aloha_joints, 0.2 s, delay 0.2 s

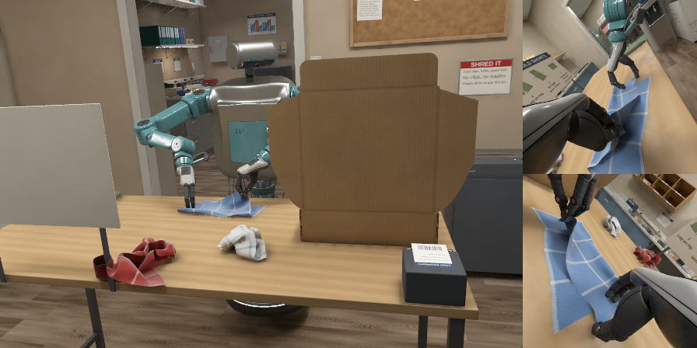R joints 78 38 -85 101 43 -58 51, 564 -114 15, 2 1 -100, 93 37 2, 48, tips 15 15 124, 21 78 125, 4 78 125. L joints 75 41 -74 94 80 -44 -12, 563 99 54, 9 -15 -98, -52 84 -17, 0, tips 15 -50 120, 22 -54 125, 5 -51 123. Torso joints 255. Base. Camera 1977 568 536, -93 -27 -27, -26 96 -7
[1.300, 0.723, -1.290, 1.645, 1.396, -0.763, -0.203, 0.00, 0.015, -0.050, 0.120, 0.022, -0.054, 0.125, 0.005, -0.051, 0.123, 1.366, 0.656, -1.485, 1.755, 0.753, -1.014, 0.889, 0.50, 0.015, 0.015, 0.124, 0.021, 0.078, 0.125, 0.004, 0.078, 0.125, 0.255, 0.000, 0.000, 0.000]

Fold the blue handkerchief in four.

[1.301, 0.720, -1.290, 1.640, 1.399, -0.764, -0.206, 0.00, 0.019, -0.073, 0.106, 0.019, -0.031, 0.113, 0.005, -0.043, 0.119, 1.351, 0.650, -1.490, 1.741, 0.740, -1.002, 0.890, 0.49, 0.015, 0.016, 0.124, 0.021, 0.078, 0.125, 0.004, 0.078, 0.125, 0.255, 0.000, 0.000, 0.000]
